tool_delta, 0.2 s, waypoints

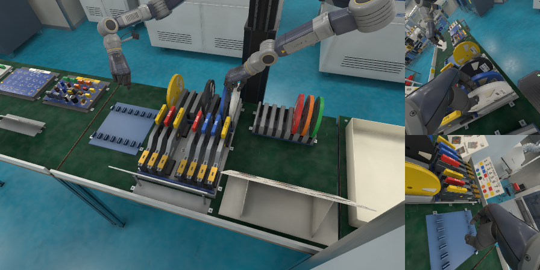R -384 705 813, -16 98 -8, 46 0 -89, 16, tips 15 25 124, 15 68 125, 6 43 74, -10 40 66, -21 39 59. L 94 727 776, 0 100 1, 95 0 -30, 9, tips 16 -34 124, 24 -58 126, 7 -58 125, -10 -43 56, -22 -42 51. Base. Camera 1716, -5 80 59, 100 7 0

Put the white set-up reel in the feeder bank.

R500500499500500500499t500500500i500499500m500500500r500500499l500500500 L500500504500500500491t502486495i499508497m499506498r500501500l501501501 B500500500
